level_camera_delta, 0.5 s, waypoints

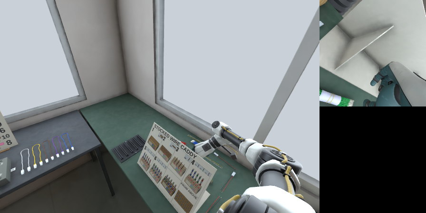R 211 687 515, -26 94 23, -87 -13 -47, 19, tips 15 23 124, 15 71 126, 6 43 74, -10 40 66, -21 39 60. Base. Head -40 32. Camera 1573, 0 53 85, 100 0 0

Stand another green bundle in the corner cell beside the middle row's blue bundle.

R501500500500500500499t500500500i500500500m500500500r500500500l500500499 B531491521 E501500
